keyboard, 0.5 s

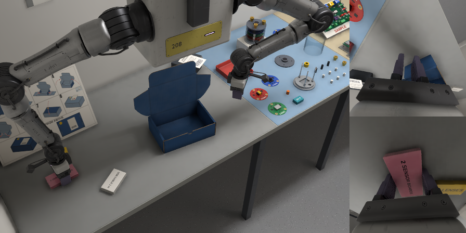R -456 1317 1011, 0 100 0, -57 0 82, 61. L 245 1183 1324, 0 100 0, -34 0 -94, 20. Base. Camera 2151, -1 70 71, 100 2 0

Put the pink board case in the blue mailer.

R> d1 r22 w1 x6
